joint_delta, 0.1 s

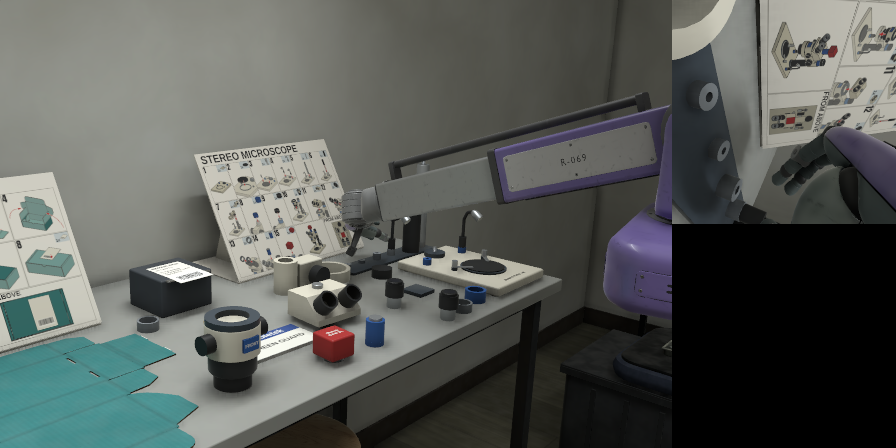R joints 15 71 270 -76 -49 27, 789 -380 64, -27 -82 -50, 94 -33 3, 31, tips 15 25 122, 24 71 123, 6 71 123, -9 31 78, -19 32 70. Torso joints 700. Base. Camera -48 1162 530, 51 -82 -24, -85 -53 3

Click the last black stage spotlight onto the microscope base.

R503499500498503501501t500500500i500500500m500500500r500500500l500500500
